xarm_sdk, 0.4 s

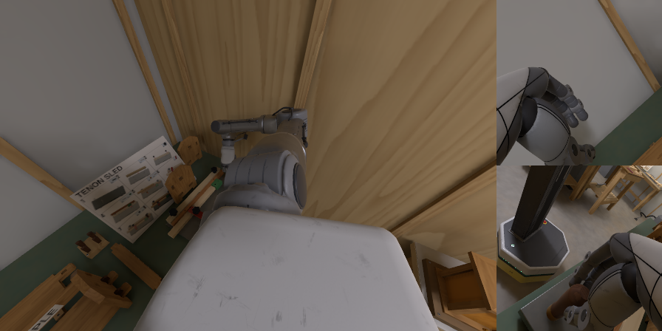R 243 -647 929, -1 0 -100, -8 100 0, 23, tips 15 31 133, 25 69 134, 6 71 134, -11 45 62. L 693 117 1202, 33 -23 -91, -75 52 -41, 32, tips 15 -27 134, 25 -75 135, 7 -74 135, -11 -75 131. Base. Head -81 46. Camera 68 -83 1589, 11 -69 -72, -99 -16 0
right.set_servo_cartesian([242.9, -647.1, 929.1, -180.0, -0.4, -175.3])
right.set_gripper_position(191)
right.move_thumb(15.3, 30.5, 133.4)
right.move_index(25.5, 69.4, 134.5)
right.move_middle(6.2, 70.7, 134.4)
right.move_ring(-10.6, 44.5, 62.0)
left.set_servo_cartesian([692.9, 116.9, 1202.1, -156.1, 0.1, -124.8])
left.set_gripper_position(259)
left.move_thumb(14.6, -26.7, 134.3)
left.move_index(24.6, -74.8, 135.1)
left.move_middle(6.8, -74.3, 135.0)
left.move_ring(-11.4, -75.2, 131.1)
base.move(0.0, 0.0, 0.0)
head.move(-81.1, 45.8)

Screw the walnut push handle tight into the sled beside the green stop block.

right.set_servo_cartesian([241.8, -645.8, 928.9, -179.7, -0.2, -224.2])
right.set_gripper_position(70)
right.move_thumb(18.3, 68.4, 116.4)
right.move_index(22.6, 52.9, 128.9)
right.move_middle(5.7, 52.2, 126.1)
right.move_ring(-10.6, 46.5, 60.4)
left.set_servo_cartesian([692.0, 117.4, 1202.6, -156.0, 0.1, -124.8])
left.move_thumb(14.9, -27.2, 134.3)
base.move(0.1, 0.0, 0.0)
head.move(-81.0, 45.9)
